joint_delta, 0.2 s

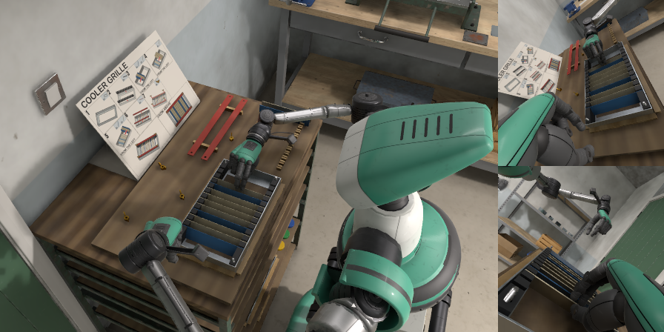R joints 61 61 -58 104 145 -52 -80, 463 -81 57, 3 65 -76, 0 76 65, 3, tips 15 38 124, 24 55 125, 7 55 125, -10 43 56, -22 42 51. L joints 125 73 -94 100 128 -78 -40, 471 257 200, 0 -6 -100, -33 94 -6, 12, tips 15 -28 124, 15 -66 126, 7 -44 74, -10 -40 66, -21 -39 60. Torso joints 202. Base. Camera 121 662 1080, 26 -61 -75, -91 -40 1

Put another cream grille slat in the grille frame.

R513521511502503475517502t500499500i500501500m500501500r500500500l500500500 L500500500500500500500501t500500500i500500500m500500500r500500500l500500500 B500500500
